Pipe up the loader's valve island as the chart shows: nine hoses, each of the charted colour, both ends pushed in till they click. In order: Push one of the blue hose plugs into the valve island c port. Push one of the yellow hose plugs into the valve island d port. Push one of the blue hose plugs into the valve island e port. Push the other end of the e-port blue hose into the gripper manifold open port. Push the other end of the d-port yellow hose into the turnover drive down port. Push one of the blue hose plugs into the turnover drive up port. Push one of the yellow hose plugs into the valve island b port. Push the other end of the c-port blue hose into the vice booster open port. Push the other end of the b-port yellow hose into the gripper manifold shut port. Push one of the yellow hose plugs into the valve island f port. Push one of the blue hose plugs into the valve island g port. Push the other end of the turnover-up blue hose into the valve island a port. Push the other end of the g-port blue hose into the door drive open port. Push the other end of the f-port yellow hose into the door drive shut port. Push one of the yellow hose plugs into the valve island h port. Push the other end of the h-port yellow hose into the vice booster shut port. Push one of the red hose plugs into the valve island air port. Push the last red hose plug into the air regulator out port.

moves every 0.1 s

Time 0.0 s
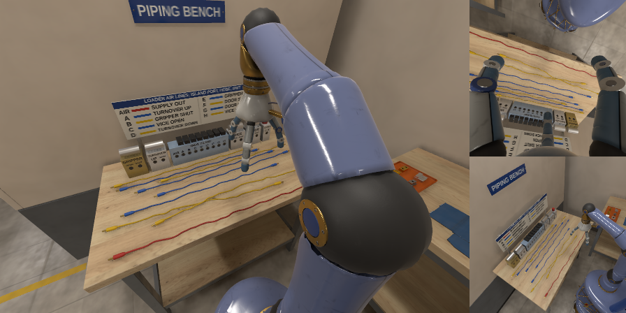C537 R513567348500600501403500476142t500418647i571541647m429541647e528535275 E487537

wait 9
R500499500
R500497500t500506500i495497500m505497500
R500495500t500512500i490494500m510494500
R500496500t500511500i490494500m510494500
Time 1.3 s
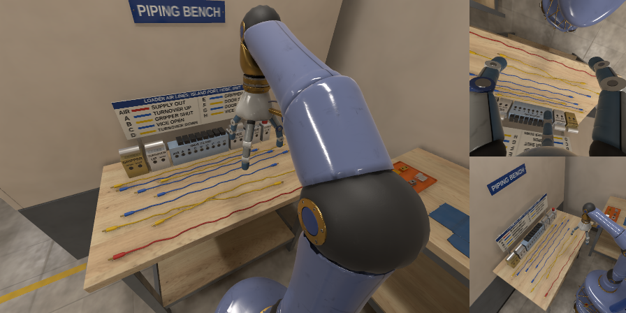C537 R512566348500600501403500476140t500422647i567539647m433539647e528535275 E487537

Rt500509499i491495499m509495499
Rt500506500i491495500m509495500
Rt500505500i490495500m510495500
Rt500506500i490494500m510494500
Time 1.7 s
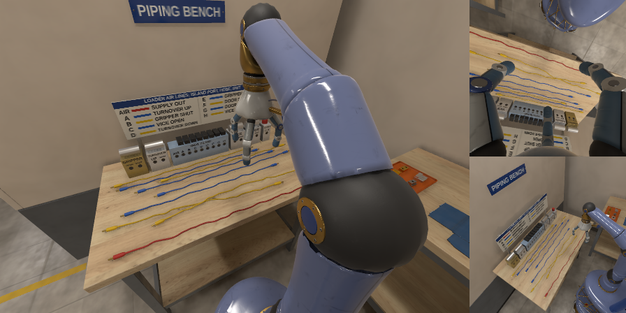C537 R512565348500600501403500476110t500435647i553531647m447531647e528536275 E487537

R500498500t500507500i490494500m510494500
R500493500t500508500i490494500m510494500e500493500
R500485500t500508500i490494498m510494498e500484499
R500479500t500508500i490494494m510494494e500479500
